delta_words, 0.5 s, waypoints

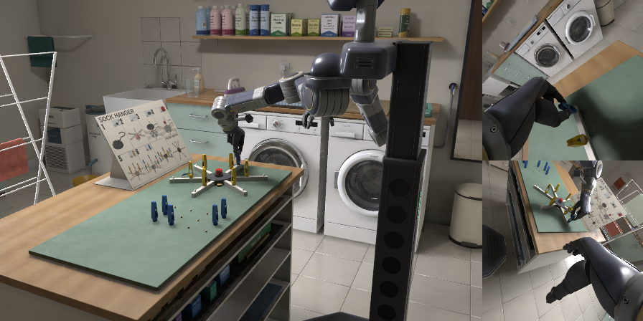R 330 431 1887, 0 100 0, -94 0 -33, 96, tips 15 -12 123, 21 106 124, 4 106 125, -13 107 122, -28 104 102. L -16 521 1778, 1 100 2, -39 2 -92, 2, tips 16 -35 124, 16 -59 125, 6 -45 63, -10 -43 56, -22 -42 51. Base. Camera 603, 0 30 95, 100 1 0

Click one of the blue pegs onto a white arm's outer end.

R right 0 tipaway 0 L right 1 up 2 near 1 tipaway 0 close 2t502489497i502511496m500500501r500501501l500500500 B500501500
